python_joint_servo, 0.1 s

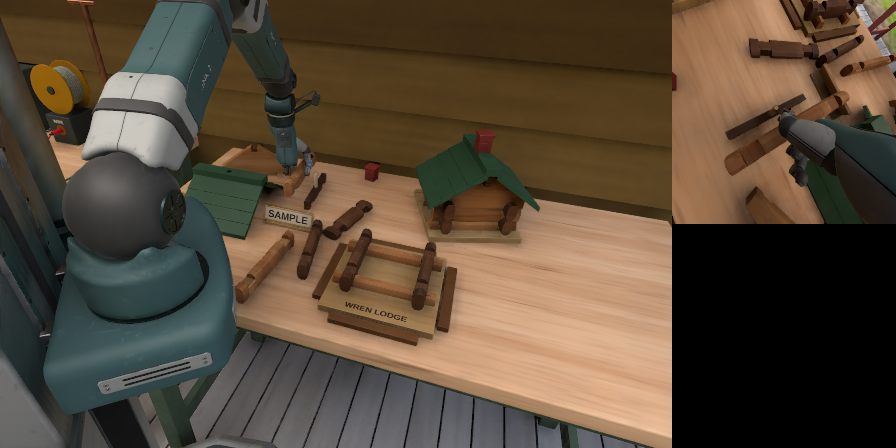R joints -60 52 79 48 167, 380 534 873, 18 58 -79, -23 -76 -61, 0, tips 57 91 70, 23 53 78, 6 33 82. Torso joints 650. Base. Camera 132 -428 1375, 30 76 -57, 93 -35 2
arm.servo_j([-1.042, 0.909, 1.377, 0.845, 2.909])
arm.gripper.move(0.000)
arm.move_thumb(0.057, 0.091, 0.070)
arm.move_index(0.023, 0.053, 0.078)
arm.move_middle(0.006, 0.033, 0.082)
torso.move(0.650)
base.move(0.000, 0.000, 0.000)

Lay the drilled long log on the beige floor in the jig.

arm.servo_j([-1.005, 0.769, 1.555, 0.818, 2.738])
arm.move_thumb(0.041, 0.093, 0.066)
arm.move_index(0.022, 0.053, 0.078)
